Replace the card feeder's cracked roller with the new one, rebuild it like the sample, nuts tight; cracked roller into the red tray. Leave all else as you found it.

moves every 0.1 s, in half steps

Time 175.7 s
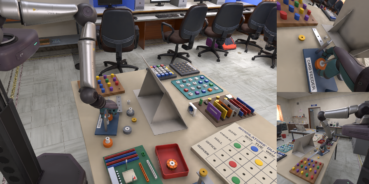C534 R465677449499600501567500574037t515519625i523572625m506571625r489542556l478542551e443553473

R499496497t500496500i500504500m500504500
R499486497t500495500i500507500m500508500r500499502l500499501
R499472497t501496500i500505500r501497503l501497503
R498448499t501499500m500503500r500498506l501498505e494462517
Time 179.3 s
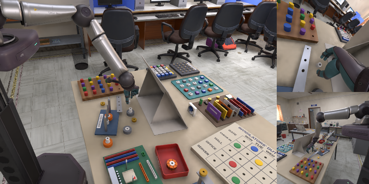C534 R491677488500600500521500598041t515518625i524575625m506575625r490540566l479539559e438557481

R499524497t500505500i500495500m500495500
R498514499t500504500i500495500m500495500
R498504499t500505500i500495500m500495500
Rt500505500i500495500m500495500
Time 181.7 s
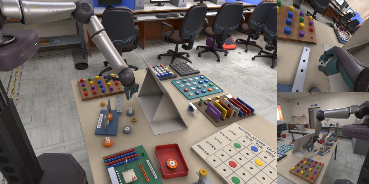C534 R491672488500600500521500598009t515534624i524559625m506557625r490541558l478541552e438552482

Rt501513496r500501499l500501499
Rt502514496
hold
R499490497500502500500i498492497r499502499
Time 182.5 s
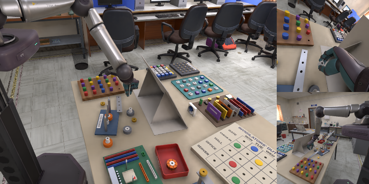C534 R490663486500600501529499596009t516534624i524559626m507557625r490543556l478542551e437545484

R467408451502526501500e481412516
R455424432502528501500
R444444417502528501500
R437466408502528501500
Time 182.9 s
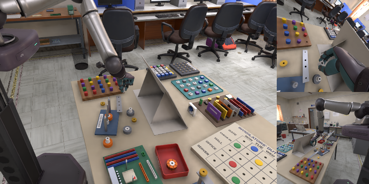C534 R483650475500600502545498589009t516534624i524559626m507557625r490543556l478542551e435531485

R434482402501528503500
R432494402501528503500e516492474
R432498402502528501500e520500471
R438502408502524501500e521510472
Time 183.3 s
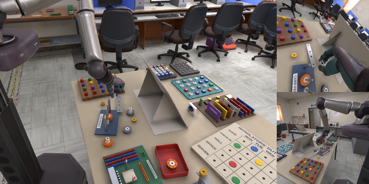C534 R471649459500600503559498581009t516534624i524559626m507557625r490543556l478542551e437527481

R447508420500522500500
R460512442500516500500
R475514465500512500500
R487510484
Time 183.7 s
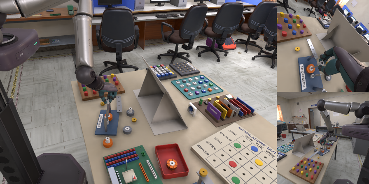C534 R465651449500600503566498575009t516534624i524559626m507557625r490543556l478542551e441530476

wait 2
R499500497
hold
Rt502514496
hold
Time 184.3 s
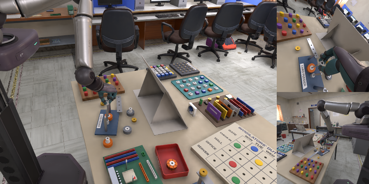C534 R465651449500600503567498574009t516534624i524559626m507557625r490543556l478542551e441531476

hold
R498500499
R499504497501500498500
R499508497499500497500
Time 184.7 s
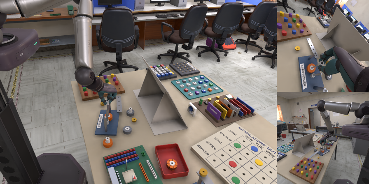C534 R465652449500600503567497574009t516534624i524559626m507557625r490543556l478542551e441531476

R497510497
R496510499
R496510499
hold
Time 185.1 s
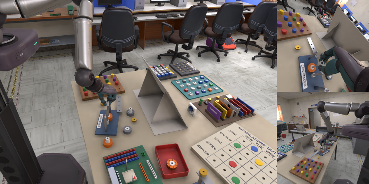C534 R465654449501600502567497574009t516534624i524559626m507557625r490543556l478542551e441533476

R499504497
hold
hold
hold
R498510499
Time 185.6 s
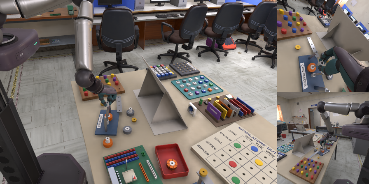C534 R465654449501600502567497574009t516534624i524559626m507557625r490543556l478542551e441533476

R498524499501500498500
R498548499
R497566497
R499574497e511568487
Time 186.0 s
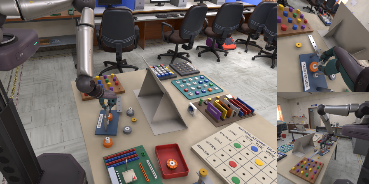C534 R465663449502600503567497574009t516534624i524559626m507557625r490543556l478542551e443539474

R497570497e505564491
R498550499
R496530499
hold
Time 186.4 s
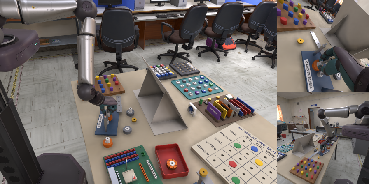C534 R465671449502600503567497574009t516534624i524559626m507557625r490543556l478542551e444548473

hold
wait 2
Rt501507498i499495499m499497499
R499498497t501500500i500499500m500499500
Rt500498500i500502500m500502500
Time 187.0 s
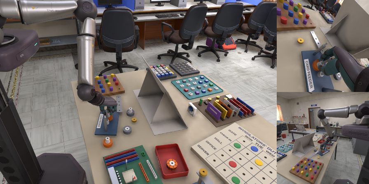C534 R465672449502600503567497574010t516533625i524560626m506558625r490543556l478542551e444548473

R499496497t500496500i500504500m501504500
R498486499t499490499i500510499m500512499r500499502l500499501
R498472499t499479499i499521499m500523499r501497503l501497503
R498450499t499478500i499522500m500524500r500498506l501498505
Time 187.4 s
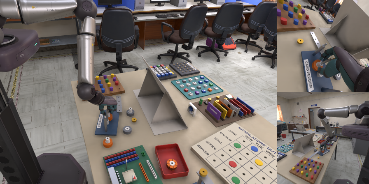C534 R465670449502600503567497574032t515523624i524571625m507570625r490541558l478540552e444547473

R499434497r500499504l501499503
R499422497t500493500l500500502e489438513
R499418497r500500502l500500502e486434514
R496418499e484432513
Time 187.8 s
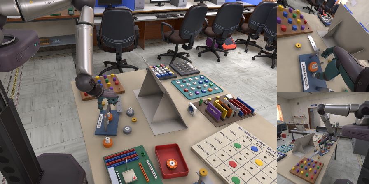C534 R465658449502600503567497574063t515508624i524586626m507586625r490540562l478539556e442537475

R502420501m499500500r500500502e483430511
R524436511499498502500r500500502l501500502e483442511
R554454527499496502500r500500502e483458511
R586474543499492502500r500500502e488478510
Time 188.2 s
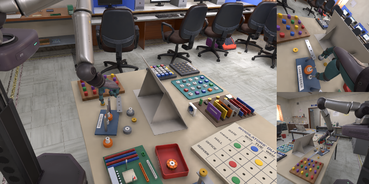C534 R469646451501600503566497575064t515507624i524586626m506586625r490540564l479539558e439526477

R604494552499488502500l500500501e495500509
R610520554498486499500r500500501e506530502
R601550551498486499500e513556499
R579582540498488499500e521584489
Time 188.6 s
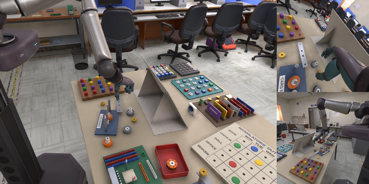C534 R487649460500600501560499580064t515507624i524586626m506586625r490540566l479539559e439529478

R553602529498488499500e521596484
R529602515498490499500e520596482
R513586505498492499500
R502558501501494498500
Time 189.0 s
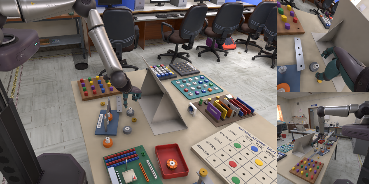C534 R494665464500600500555500584064t515507624i524586626m506586625r490540566l479539559e442544475

R498534499501496498500
hold
hold
hold
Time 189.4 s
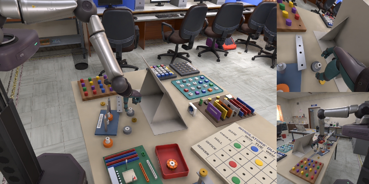C534 R494670464500600500553500584064t515507624i524586626m506586625r490540566l479539559e443548474

hold
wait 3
R499516497t500506500i500496499m500495500
R499534497
R497550497i500496500m500495500
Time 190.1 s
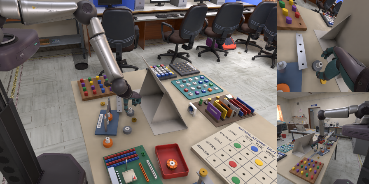C534 R494673464500600500553500584055t515512624i523582625m506582625r490540566l479539559e443550473

R499550497t500504500i500495500m500495500
R497542497500500500500t500504500i500495500m500495500
R499530497t500504500i500495500m500495500
Rt500504500i500495500m500495500
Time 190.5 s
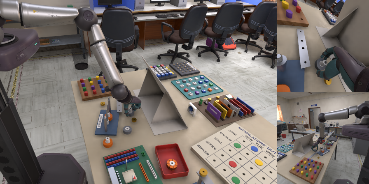C534 R495680464500600500553500584045t515516624i523577625m506576625r490540566l479539559e444557471

R498506499t500504500i500496500m500495500
Rt500504500i500495500m500495500
Rt500504500i500496500m500495500
Rt500501500i500501500m501500500
Rt500506499i500498500m500498499r500500499l500500499
Rt501512498i499496499m500496498r500500497l501500497
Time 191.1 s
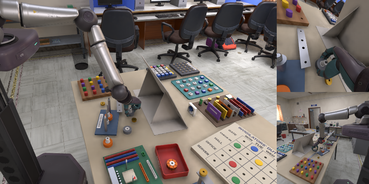C534 R494681464500600500553500584038t515520624i524574625m506572625r490540565l478539559e444557471

Rt501514497i499493499m500493498
R498488499r500500497l501501497
R499478497t501514498i500492499m500492498r500500497l501501497
R499464497
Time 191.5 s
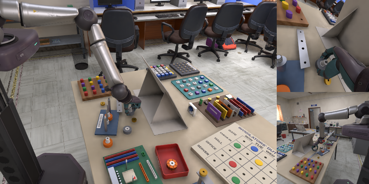C534 R495679464500600500553500585036t515521624i524573625m506572625r490540561l479540555e444556471

R497458497r500500497l500500498
R498458499e497472514
R498468499i499494499r500501497l500500498
R498480499
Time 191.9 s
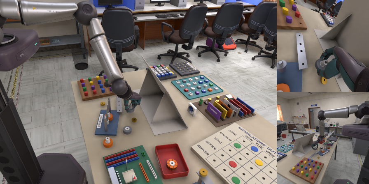C534 R494673464500600500553500585036t515520625i524572625m506571625r490541558l479540553e443551473

hold
Rr499501498l500501499
hold
hold
R499480497500504500500
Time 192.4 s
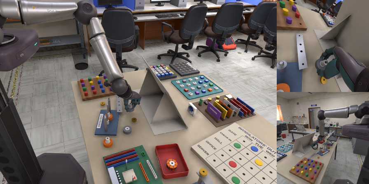C534 R494672464500600500553500585036t515520625i524572625m506571625r490542556l478541551e443550474

R497460497500508500500r500501499l500501499
R494430493500514500500
R487410489500518500500
R475400480500522500500e481408523
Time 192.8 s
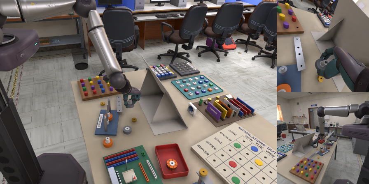C534 R494663463500600500559500581036t515520625i524572625m506571625r490543556l478542551e442541476

R464402471502522501500e477410521
R447418459501524503500
R434434447501524503500
R423460437499524502500
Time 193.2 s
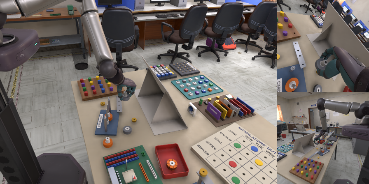C534 R486648457500600501570500572036t515520625i524572625m506571625r490543556l478542551e439527478

R417478432500522500500
R414494429500522500500e507496488
R415504431502522501500e512510485
R428520443501520503500
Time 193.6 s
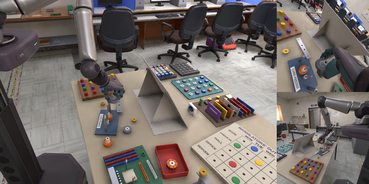C534 R472645446500600501579500561036t515520625i524572625m506571625r490543556l478542551e439524476

R446534456499516502500
R469534475499510502500
R485526488500506500500
hold
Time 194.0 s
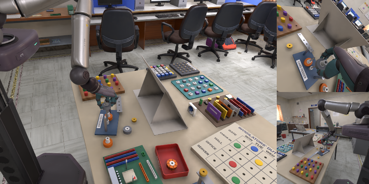C534 R465651440499600501583500555036t515520625i524572625m506571625r490543556l478542550e442529474

hold
R499500497
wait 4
R498500499
R498504499
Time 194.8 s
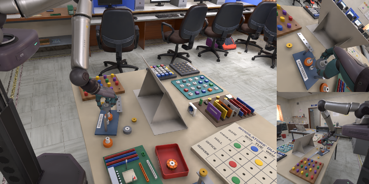C534 R465652440499600501584500555036t515520625i524572625m506571625r490543556l478542550e442530474

R496508499
R496510499
R499510497
R499510497t502515497m500493499
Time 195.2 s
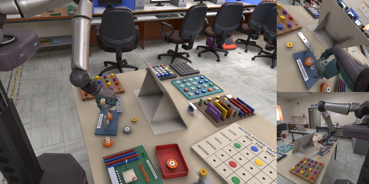C534 R465653440499600501584500555036t515520625i524572625m506571625r490543556l478542550e442532474

R499508497
hold
R498502499
hold
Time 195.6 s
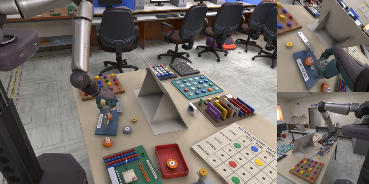C534 R465655440499600501584500555036t516520625i524572626m506571626r490543556l478542550e443533473

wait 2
R496504499
R496512499
R499516497502502501500
R499518497
